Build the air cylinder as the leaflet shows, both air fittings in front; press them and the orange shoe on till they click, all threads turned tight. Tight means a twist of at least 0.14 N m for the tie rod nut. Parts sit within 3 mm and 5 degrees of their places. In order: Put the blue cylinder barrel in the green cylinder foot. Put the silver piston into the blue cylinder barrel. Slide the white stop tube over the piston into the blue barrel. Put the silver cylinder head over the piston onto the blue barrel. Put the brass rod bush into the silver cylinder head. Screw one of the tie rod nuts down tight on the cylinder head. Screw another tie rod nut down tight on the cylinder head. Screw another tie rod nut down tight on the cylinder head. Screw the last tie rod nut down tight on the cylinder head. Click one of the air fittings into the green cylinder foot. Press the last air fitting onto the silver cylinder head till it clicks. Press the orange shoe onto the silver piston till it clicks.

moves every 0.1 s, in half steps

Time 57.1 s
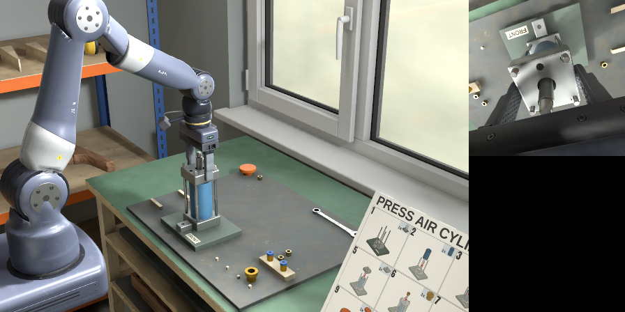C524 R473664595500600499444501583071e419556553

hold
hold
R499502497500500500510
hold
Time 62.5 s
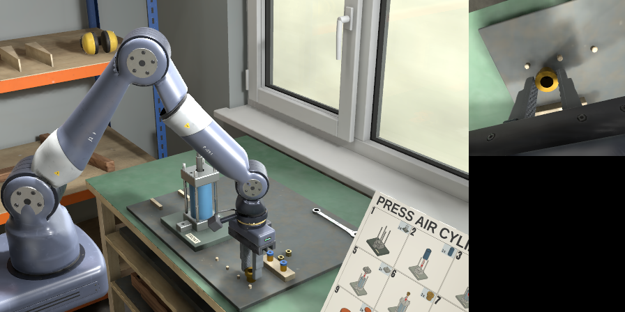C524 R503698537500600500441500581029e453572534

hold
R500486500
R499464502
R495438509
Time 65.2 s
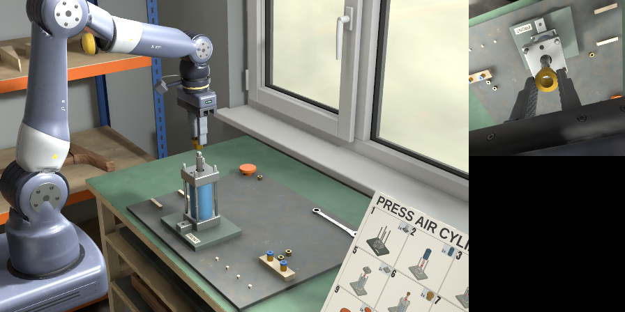C524 R473641595501600500444501583028e411552547

hold
hold
R499506497
R499514497501500503500
R501518498
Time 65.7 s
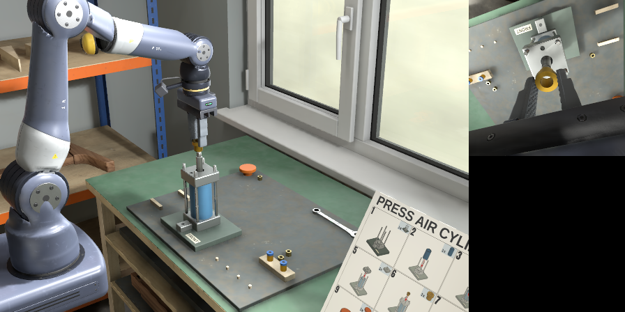C524 R473643595500600500444500583028e412552547

R501520498
R499522497
R499526497
R501534498
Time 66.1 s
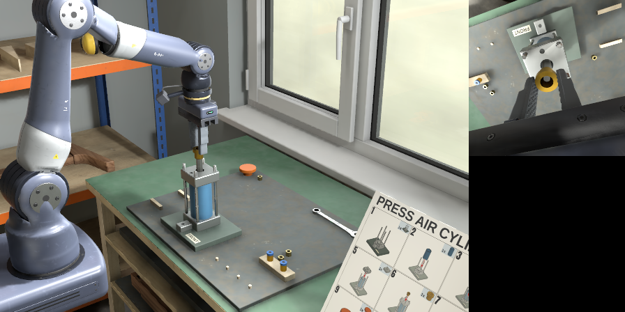C524 R473648595499600500444500583028e414553549

R501540498
R501534498
R499522497
R499518497
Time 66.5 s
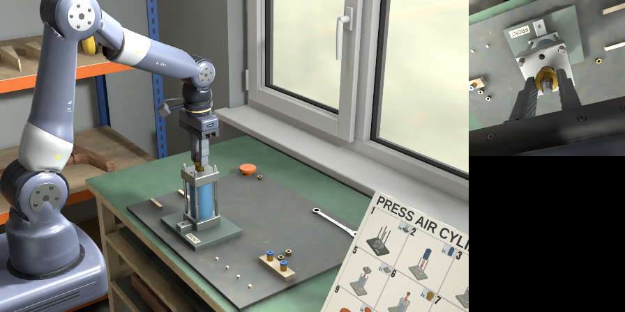C524 R473656595499600500444499583028e416554551

R499518497
R501520498
R501518498
R499512497
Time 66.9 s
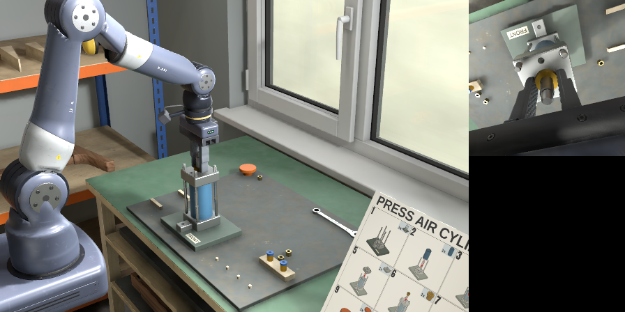C524 R473660595499600500444499583028e418555552

hold
hold
R499502497500500500512
hold
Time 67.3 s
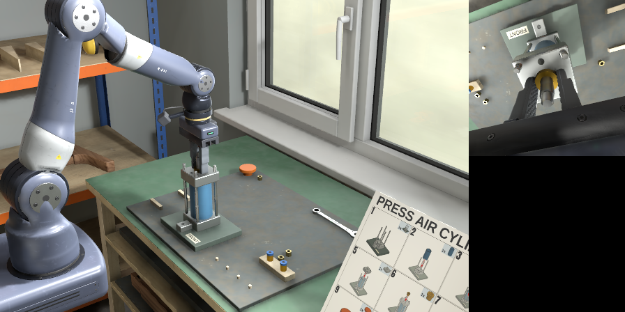C524 R473661595500600500444500583029e418555552

hold
R501502496
hold
R501500496
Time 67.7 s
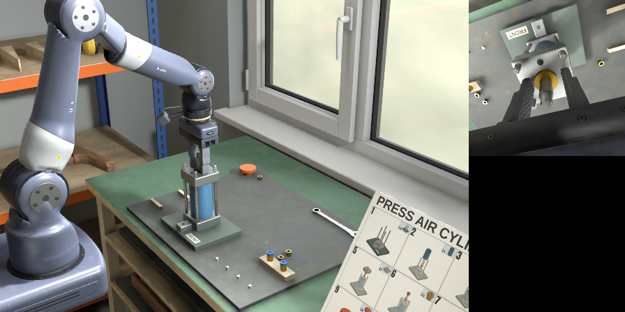C524 R473661595500600500444500583040e418555552

R501490496
R501468498
R500440500
R499414502
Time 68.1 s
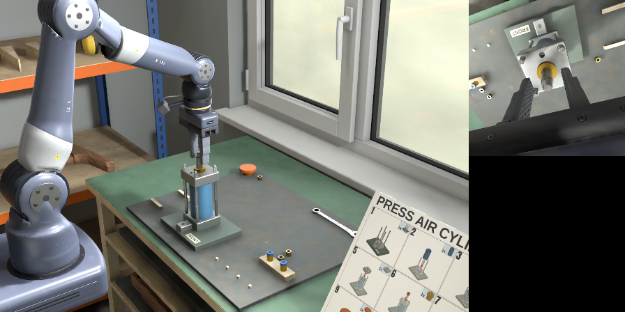C524 R473651595500600500444500583040e415553550

R499422513500482500500
R497460529500454500500
R497500546500430500500
R498526555500418500500
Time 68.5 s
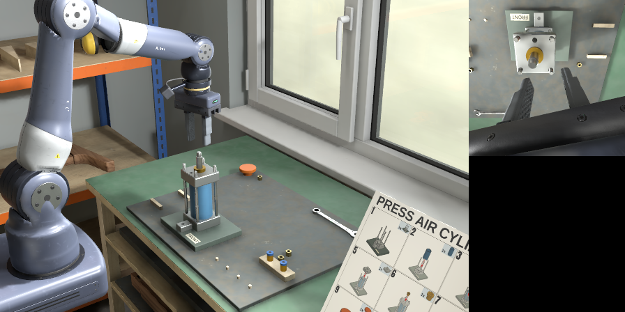C524 R472645603500600500417500555040e414553551

R497538559500414500500
R497542559500412500500
R497544563502412501500
R496548571502414501500
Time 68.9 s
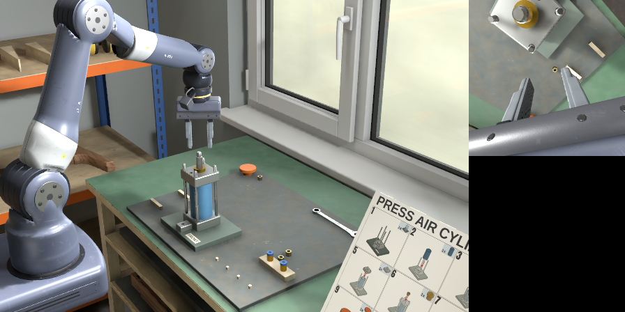C524 R472654617499600499400499492040e420558561

R494558571503414499500
R495570562503416499500
R498582549503428499500
R498596533502446501500
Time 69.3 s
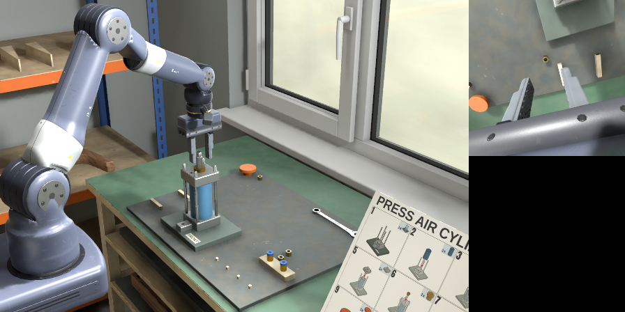C524 R471671630500600500421500438040e426566574

R497602518500462500500
R499602508501470498500
R499588502503478499500
R500568500502486501500
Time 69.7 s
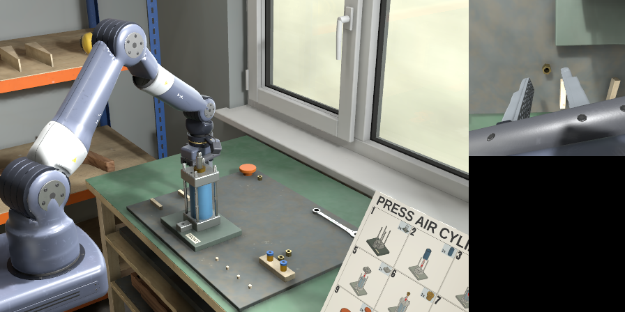C524 R471692632500600500436500423040e432576583

R501540498500492500500
R499516497
hold
hold
hold
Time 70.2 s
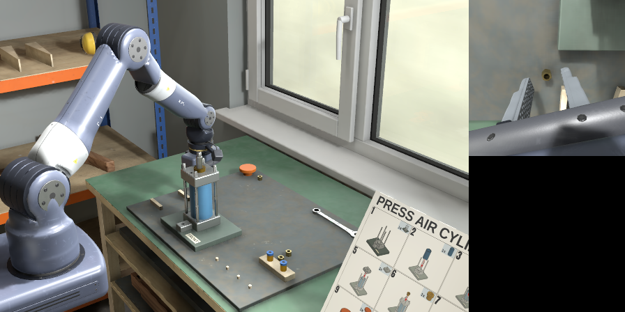C524 R471696632500600500438500422040e434579585

hold
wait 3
R499508497500498500495
R498520499
R497526501502498501500
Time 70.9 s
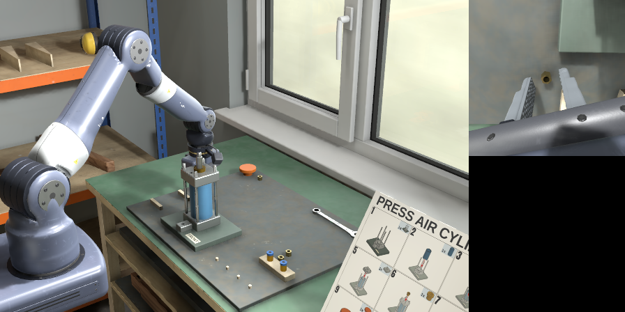C524 R471699633500600500439499421035e434580586

R497524501
R498514499
hold
R501498498
hold
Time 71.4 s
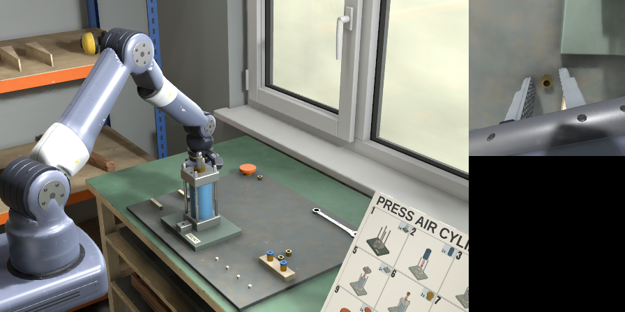C524 R471702633499600500439500421035e435582587

R499498497501498498465
hold
R499498497500500500500
hold
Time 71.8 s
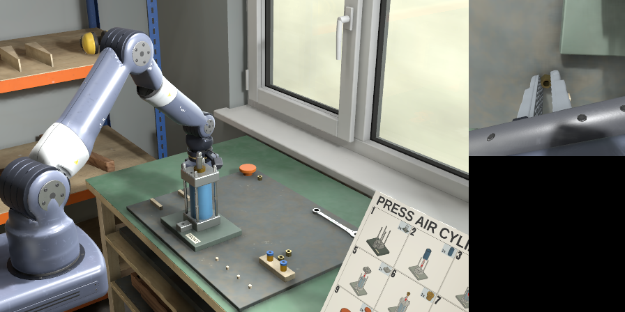C524 R471702633500600500440500420013e435582587

hold
hold
R501496498
R501480498500498500500
R498456499500496500500
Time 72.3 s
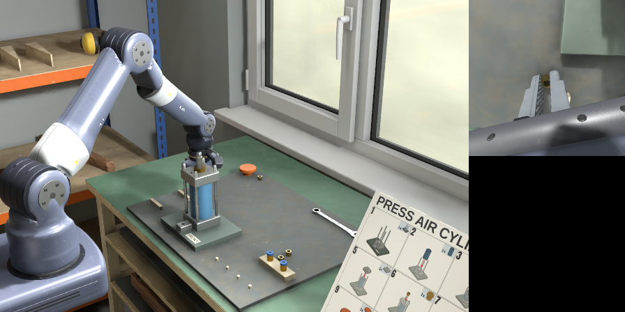C524 R471700633500600500440500420012e435581587

R498428499500492500500
R499410497500488500500
R498400493500486500500
R497400486500484500500
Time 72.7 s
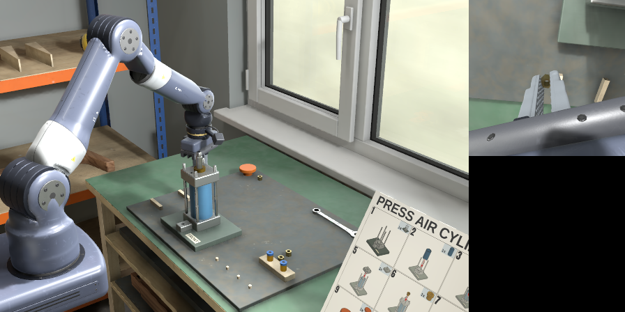C524 R471682633500600500447500415012e429572580

R494406470500472500500
R491414451499458502500
R485426432499448502500
R483438421500442500500
